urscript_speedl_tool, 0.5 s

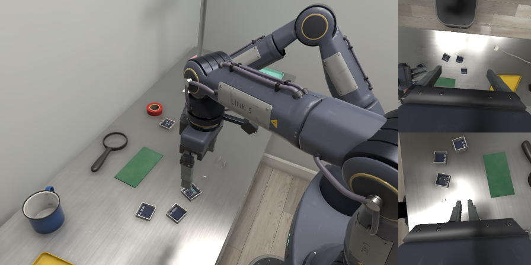R 27 703 693, -26 87 -43, -85 0 52, 14. L 41 502 449, 0 100 0, -42 0 -91, 110. Camera 780, 5 68 74, 100 -8 0

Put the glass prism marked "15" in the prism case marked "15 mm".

speedl(in_tool([-0.122, 0.046, 0.003, -0.07, 0.00, 0.13]), a=5) # right
rq_move(227) # right
speedl(in_tool([0.000, -0.001, 0.000, 0.00, 0.00, 0.00]), a=5) # left
rq_move(0) # left
